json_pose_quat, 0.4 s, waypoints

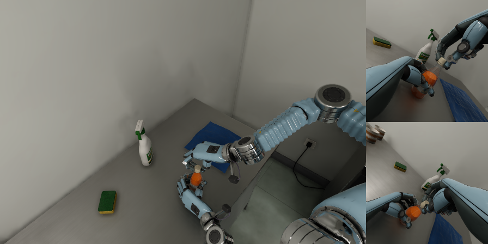R 431 302 142, 0 1 -100, 68 74 0, 16, tips 14 72 127, 26 104 127, 7 106 127, -10 64 58, -22 63 51. L 427 304 57, 70 -63 -34, -68 -73 -4, 45, tips 16 -60 128, 24 -121 127, 7 -122 127, -11 -122 123, -28 -120 106. Camera -20 458 873, 69 -16 -71, -26 -96 -3
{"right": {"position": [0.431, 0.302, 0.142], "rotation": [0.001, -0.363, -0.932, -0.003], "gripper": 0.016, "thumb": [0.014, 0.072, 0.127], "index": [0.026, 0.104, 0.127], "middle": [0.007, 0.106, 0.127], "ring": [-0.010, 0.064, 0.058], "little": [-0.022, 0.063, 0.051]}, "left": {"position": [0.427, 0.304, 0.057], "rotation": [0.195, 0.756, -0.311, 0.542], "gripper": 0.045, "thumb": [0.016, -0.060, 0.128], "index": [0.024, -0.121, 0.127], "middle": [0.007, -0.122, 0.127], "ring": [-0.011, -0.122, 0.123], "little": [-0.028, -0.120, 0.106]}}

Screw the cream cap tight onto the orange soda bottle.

{"right": {"position": [0.431, 0.302, 0.143], "rotation": [0.001, -0.367, -0.930, -0.001], "gripper": 0.017, "thumb": [0.014, 0.070, 0.127], "index": [0.026, 0.106, 0.127], "middle": [0.006, 0.108, 0.127], "little": [-0.021, 0.062, 0.051]}, "left": {"position": [0.427, 0.304, 0.055], "rotation": [0.186, 0.759, -0.304, 0.545], "gripper": 0.047, "thumb": [0.016, -0.058, 0.129], "index": [0.025, -0.123, 0.128], "middle": [0.007, -0.124, 0.128], "ring": [-0.011, -0.124, 0.123], "little": [-0.028, -0.122, 0.106]}}
